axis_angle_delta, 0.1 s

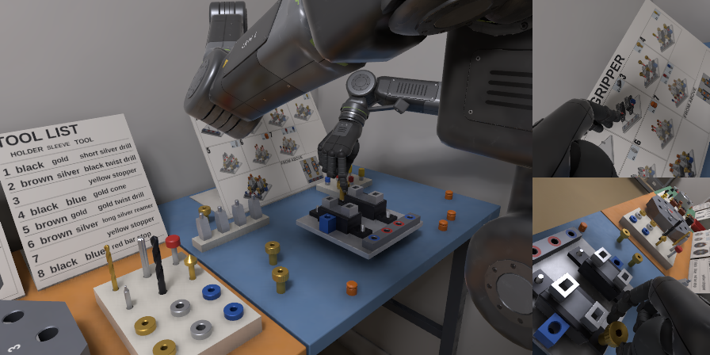R 461 -64 94, 0 1 -100, -38 93 1, 4, tips 1 34 124, 28 60 126, 6 45 70, -10 42 62, -22 40 56. L 660 83 252, 0 0 -100, -91 42 0, 96, tips 15 12 123, 21 -106 124, 4 -106 125, -13 -107 122, -28 -104 102. Base. Camera -187 456 425, 84 -42 -36, -46 -88 -4

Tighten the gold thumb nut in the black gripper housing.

right position: 0.0 -0.1 0.0; rotation: -0.89 0.42 0.20 0.1; gripper: 0.0; thumb: 1.5 1.2 -0.3; index: -0.6 -1.4 -0.6; middle: 0.0 0.0 0.0; ring: 0.0 0.0 0.0; little: 0.0 0.0 0.0
left position: 0.0 0.0 0.0; thumb: 0.0 0.0 0.0; index: 0.0 0.0 0.0; middle: 0.0 0.0 0.0; ring: 0.0 0.0 0.0; little: 0.0 0.0 0.0
base: 0.0 0.0 0.0
